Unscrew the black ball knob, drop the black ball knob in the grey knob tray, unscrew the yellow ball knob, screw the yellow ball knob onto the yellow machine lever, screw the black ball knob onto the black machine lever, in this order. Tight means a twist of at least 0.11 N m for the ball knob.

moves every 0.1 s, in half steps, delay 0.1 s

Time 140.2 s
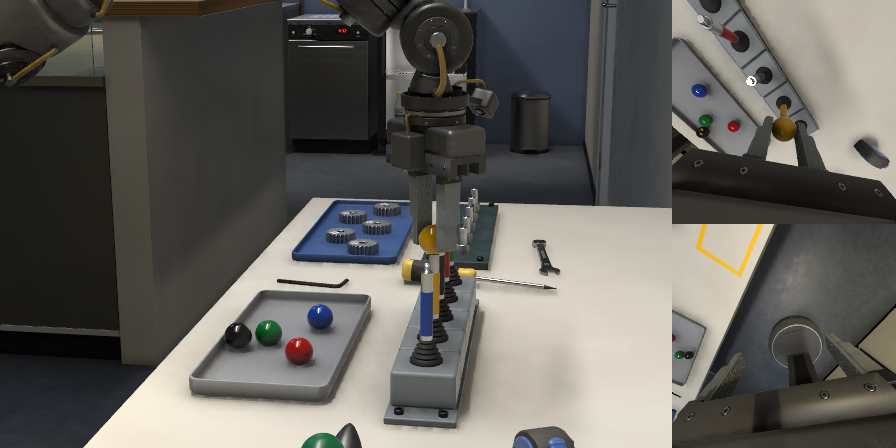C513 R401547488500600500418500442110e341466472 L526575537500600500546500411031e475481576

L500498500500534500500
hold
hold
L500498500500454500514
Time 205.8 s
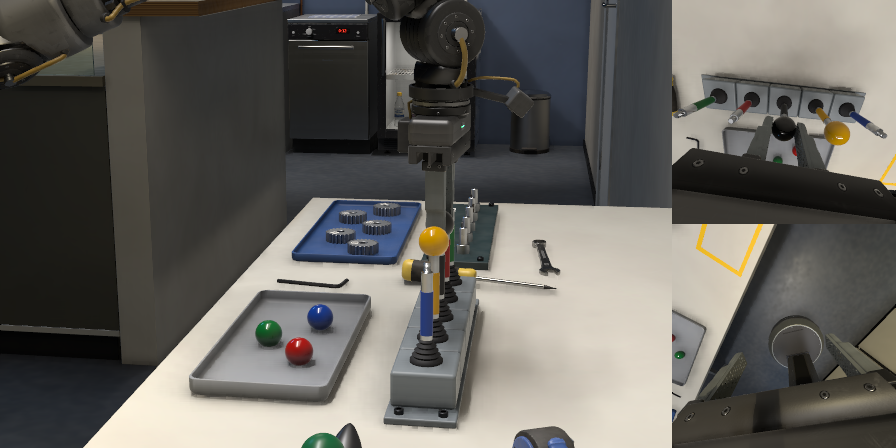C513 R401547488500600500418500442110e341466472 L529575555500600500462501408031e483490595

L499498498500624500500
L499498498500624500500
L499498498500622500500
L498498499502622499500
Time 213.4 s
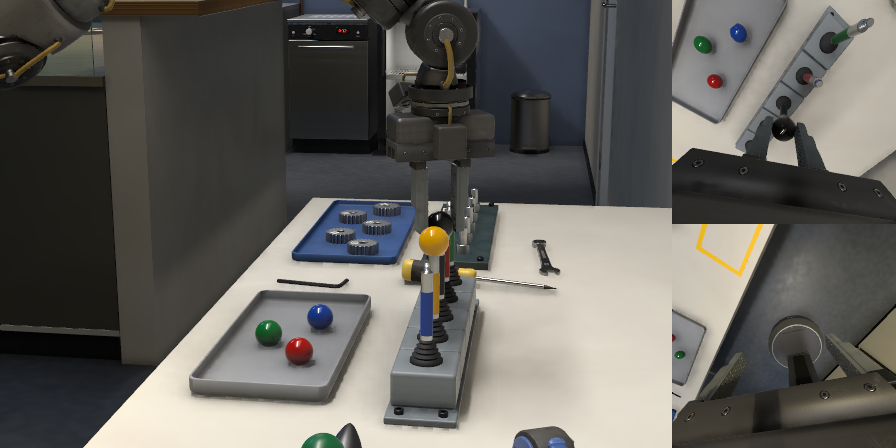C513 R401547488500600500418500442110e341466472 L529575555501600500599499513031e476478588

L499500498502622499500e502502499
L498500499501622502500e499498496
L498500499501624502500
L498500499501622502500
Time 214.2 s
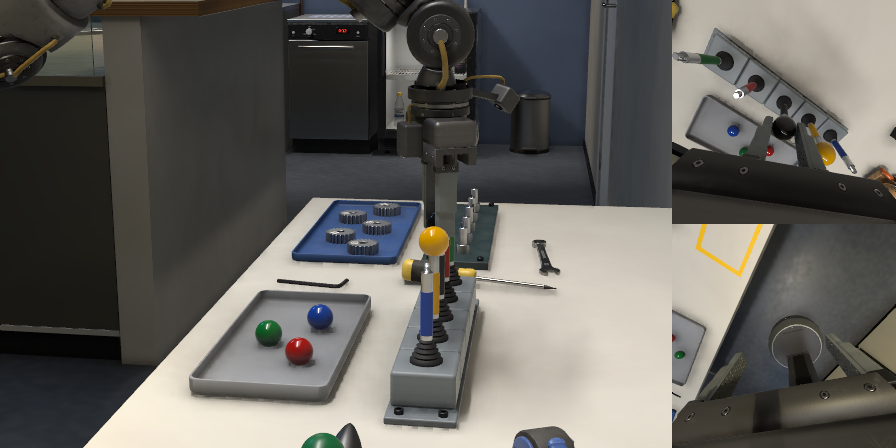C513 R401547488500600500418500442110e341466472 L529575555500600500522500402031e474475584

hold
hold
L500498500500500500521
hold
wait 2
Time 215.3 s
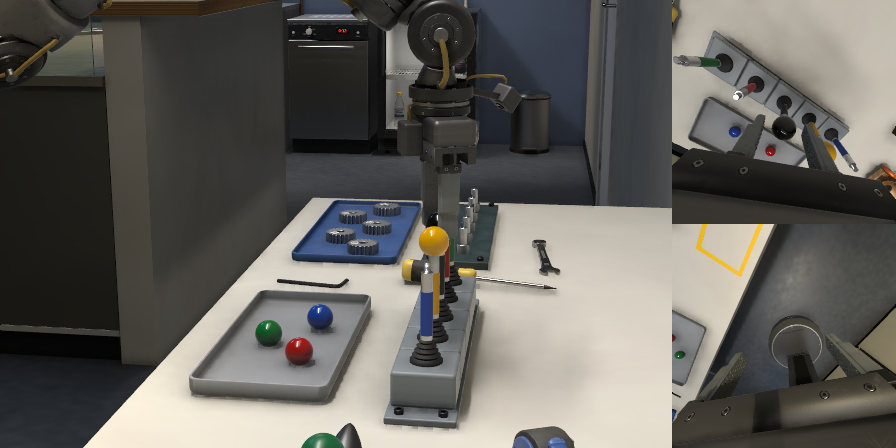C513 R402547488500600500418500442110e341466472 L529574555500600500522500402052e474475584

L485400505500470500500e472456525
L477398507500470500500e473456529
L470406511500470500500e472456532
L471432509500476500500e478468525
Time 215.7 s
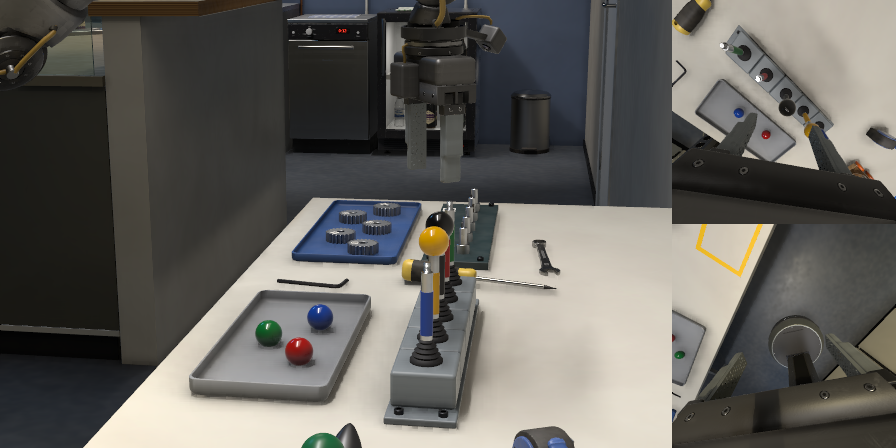C513 R401547488500600500418500442110e341466472 L527557555501600500540500408080e469466588

L483466505
L494490502502496501500
hold
hold
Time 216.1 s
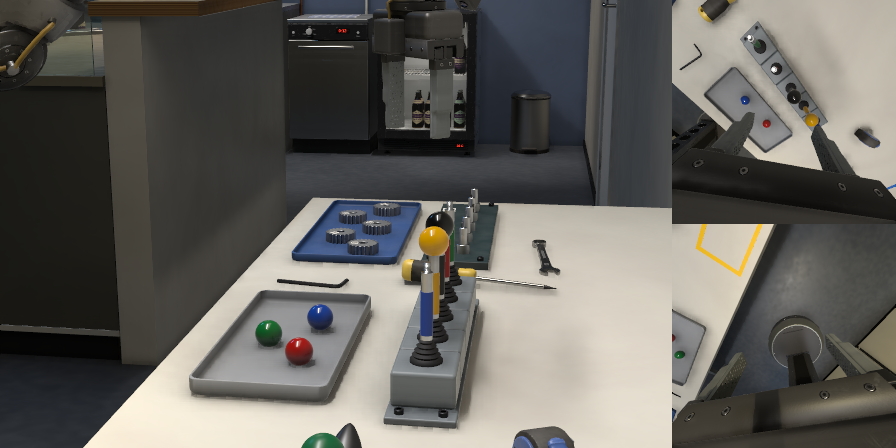C513 R401547488500600500418500442110e341466472 L523548557501600500549499413080e466462592

hold
hold
hold
hold
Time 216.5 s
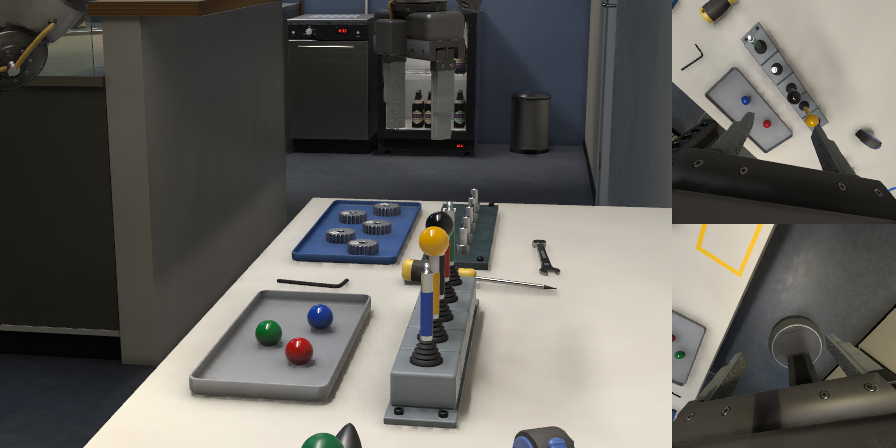C513 R401547488500600500418500442110e341466472 L523548557501600501549500413080e466462591

L500502500
hold
hold
hold
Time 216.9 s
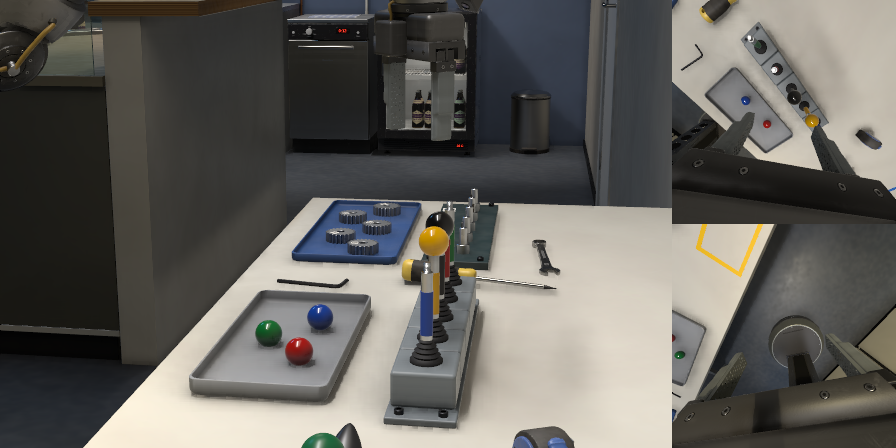C513 R401547488500600500418500442110e341466472 L523548557501600501549500413080e466462591

hold
hold
hold
hold
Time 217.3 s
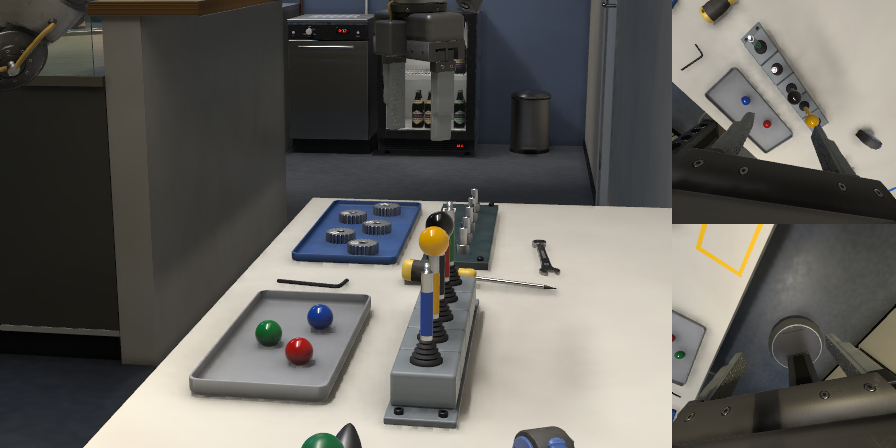C513 R401547488500600500418500442110e341466472 L523548557501600501549500413080e466462591

hold
hold
hold
hold
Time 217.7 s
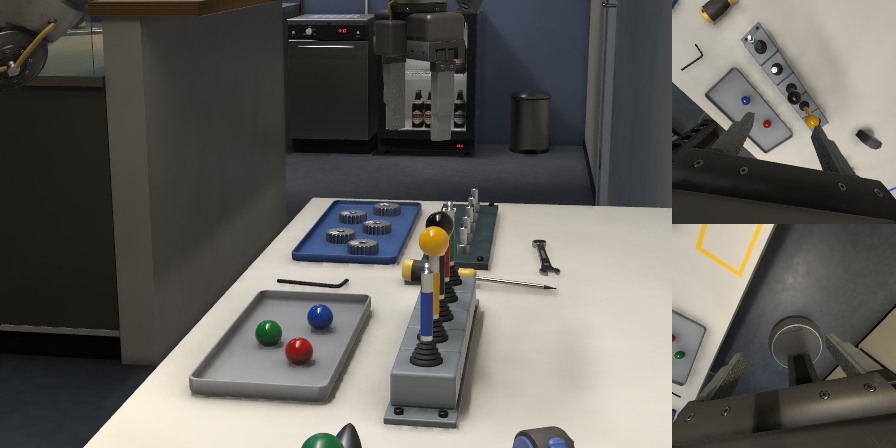C513 R401547488500600500418500442110e341466472 L523548557501600501549500413080e466462591

done
